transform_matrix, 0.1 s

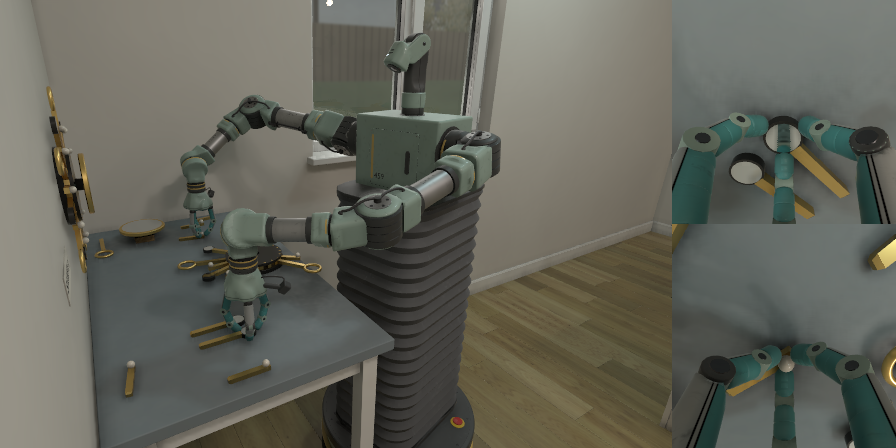R 379 -607 861, 0 0 -100, -3 100 -1, 12, tips 0 -11 147, 13 8 147, -13 8 147. L 589 -15 855, 1 0 -100, 45 89 0, 32, tips 0 23 147, 21 -12 147, -21 -12 147. Base. Camera 1022 684 1404, -67 -66 -35, -70 71 1
right matrix: -1.000 -0.025 0.003 0.379 -0.025 1.000 -0.005 -0.607 -0.003 -0.005 -1.000 0.861; gripper: 0.012; thumb: 0.000 -0.011 0.147; index: 0.013 0.008 0.147; middle: -0.013 0.008 0.147
left matrix: -0.894 0.447 0.006 0.589 0.447 0.894 -0.004 -0.015 -0.007 -0.001 -1.000 0.855; gripper: 0.032; thumb: 0.000 0.023 0.147; index: 0.021 -0.012 0.147; middle: -0.021 -0.012 0.147
base: 0.000 0.000 0.000

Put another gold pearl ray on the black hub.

right matrix: -1.000 -0.026 0.002 0.379 -0.026 1.000 -0.005 -0.607 -0.002 -0.005 -1.000 0.875; gripper: 0.000; thumb: 0.000 -0.008 0.145; index: 0.008 0.005 0.144; middle: -0.008 0.005 0.144
left matrix: -0.895 0.446 0.004 0.588 0.446 0.895 0.000 -0.014 -0.004 0.002 -1.000 0.865; gripper: 0.016; thumb: 0.000 0.007 0.140; index: 0.001 -0.001 0.137; middle: -0.001 0.000 0.136
base: 0.000 0.000 0.001
